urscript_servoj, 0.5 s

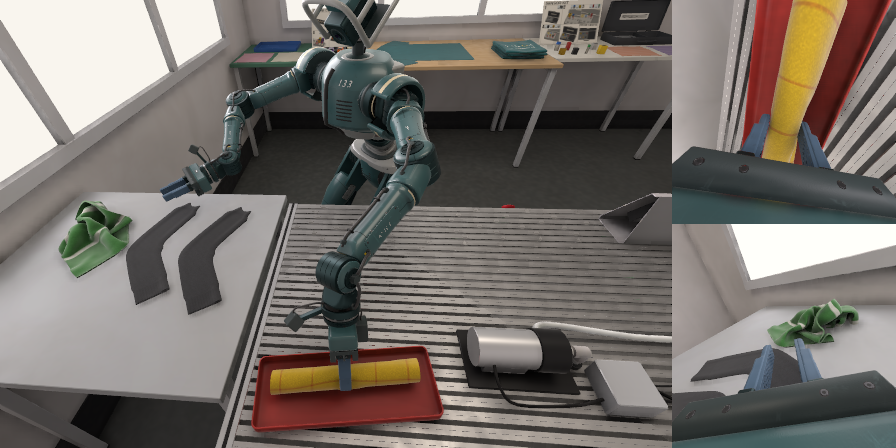R joints 77 18 -97 78 -8 -62 -79, 699 -56 107, 99 -1 -15, -1 -100 -1, 30. L joints 95 57 -116 43 89 -60 -41, 555 657 42, 21 36 -91, -48 -77 -42, 39. Torso joints 307. Base. Camera 695 873 646, -40 -63 -66, -83 56 -4
servoj([1.3375, 0.3072, -1.6950, 1.3666, -0.1382, -1.0835, -1.3765]) # right
rq_move(185) # right
servoj([1.6581, 0.9955, -2.0187, 0.7474, 1.5540, -1.0529, -0.7214]) # left
rq_move(164) # left
set_torso([0.307])
set_base([0.000, 0.000, 0.0000])

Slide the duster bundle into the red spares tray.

servoj([1.6383, 1.0027, -2.0177, 0.7686, 1.5451, -1.0331, -0.6978]) # left
rq_move(180) # left
set_base([0.000, 0.000, -0.0003])
